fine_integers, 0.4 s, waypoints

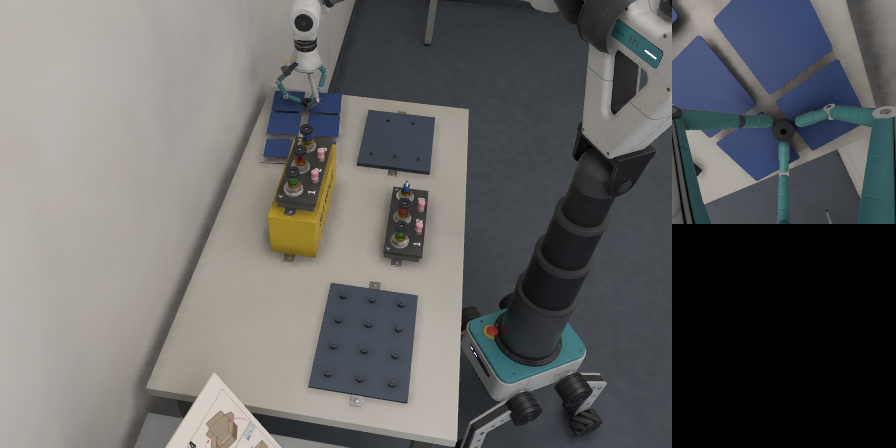R 446 -671 -2, 0 0 -100, 2 -100 0, 34, tips 0 -23 167, 20 12 167, -20 12 168. Base. Camera 886 683 1063, -25 -63 -74, -94 35 2
44563,-67055,-191,-31408,-236,6,3376,0,-2318,16738,2024,1165,16741,-2007,1185,16757,0,0,0

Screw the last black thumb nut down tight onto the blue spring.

44568,-67073,-168,-31409,-203,9,2286,0,-1692,16740,1624,965,16741,-1607,885,16757,3,-1,0
